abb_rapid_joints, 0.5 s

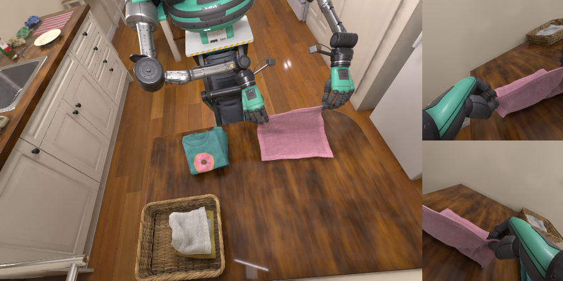R joints 61 9 -109 106 5 -85 119, 343 125 898, 19 23 -95, 98 -5 19, 0, tips 15 49 121, 23 57 126, 3 55 126, -13 48 122, -28 51 109. L joints -43 40 24 121 62 -38 -4, 343 353 910, 16 -25 -95, -98 3 -17, 0, tips 21 -47 121, 24 -58 126, 4 -49 122, -12 -50 121, -27 -52 109. Torso joints 375. Base. Camera 853 16 1556, -56 -13 -82, 7 98 -20
T_ROB_R: MoveAbsJ [61.4,9.5,-108.8,106.2,4.8,-85.2,119.4], vmax, fine, tool0;
T_ROB_R: g_MoveTo 0.0;
T_ROB_R: Set_thumb [15.1,49.1,120.9];
T_ROB_R: Set_index [23.4,56.7,126.3];
T_ROB_R: Set_middle [3.3,54.7,125.8];
T_ROB_R: Set_ring [-12.7,48.4,121.8];
T_ROB_R: Set_little [-27.6,51.0,109.0];
T_ROB_L: MoveAbsJ [-42.9,40.0,24.5,121.2,62.1,-37.8,-3.6], vmax, fine, tool0;
T_ROB_L: g_MoveTo 0.0;
T_ROB_L: Set_thumb [20.9,-47.3,121.4];
T_ROB_L: Set_index [23.8,-57.5,125.9];
T_ROB_L: Set_middle [4.4,-48.9,121.8];
T_ROB_L: Set_ring [-12.5,-50.0,121.5];
T_ROB_L: Set_little [-27.4,-51.5,109.4];
Set_torso [375.2];
Set_base [0.0,0.0,0.0];

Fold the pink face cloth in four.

T_ROB_R: MoveAbsJ [60.2,9.0,-109.6,105.8,3.6,-85.5,120.1], vmax, fine, tool0;
T_ROB_R: Set_thumb [20.1,74.8,105.1];
T_ROB_R: Set_index [19.6,34.1,116.1];
T_ROB_R: Set_middle [4.6,43.8,119.8];
T_ROB_R: Set_little [-27.1,51.7,109.0];
T_ROB_L: MoveAbsJ [-44.2,39.4,24.5,121.1,62.3,-37.1,-4.6], vmax, fine, tool0;
T_ROB_L: Set_thumb [20.3,-74.2,105.3];
T_ROB_L: Set_index [19.3,-35.4,115.8];
T_ROB_L: Set_middle [4.6,-46.4,120.4];
T_ROB_L: Set_little [-27.2,-52.4,109.4];
